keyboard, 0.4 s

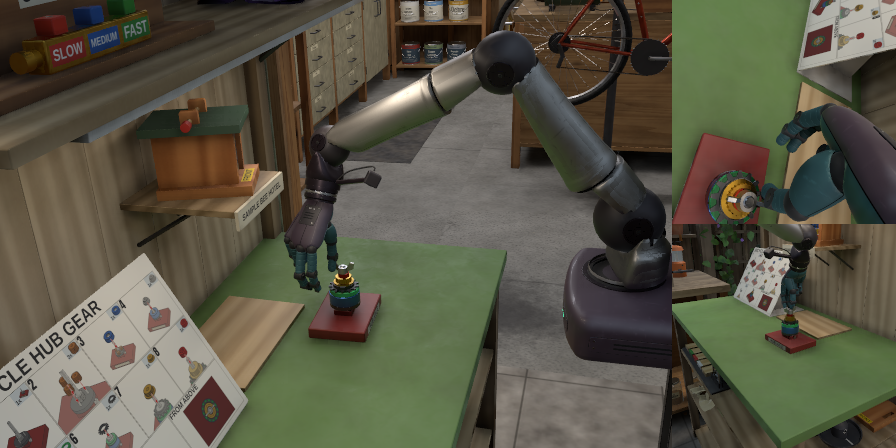R -67 649 1244, 10 98 15, -53 17 -83, 46, tips 17 20 124, 23 80 125, 6 80 125, -10 40 66, -21 39 60. Base. Camera 770, -3 40 91, 100 7 0

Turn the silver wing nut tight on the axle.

> d19 w12 z7 thumb -2 -5 0
